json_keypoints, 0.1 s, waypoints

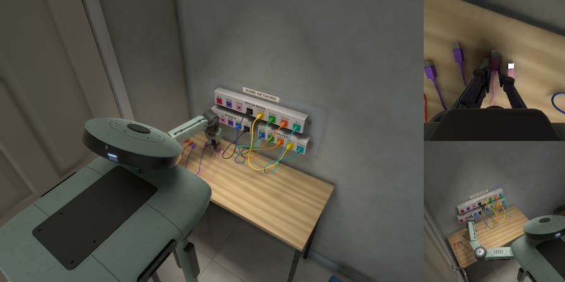R 801 256 35, 20 6 -98, 28 -96 0, 15. Base. Camera -167 -499 1123, 59 48 -65, 59 -81 -6
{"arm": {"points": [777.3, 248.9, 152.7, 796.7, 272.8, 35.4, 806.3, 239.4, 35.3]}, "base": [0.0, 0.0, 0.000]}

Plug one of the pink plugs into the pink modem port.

{"arm": {"points": [756.4, 248.9, 194.2, 777.8, 265.7, 76.9, 783.3, 246.5, 76.8]}, "base": [-0.1, -0.2, 0.000]}
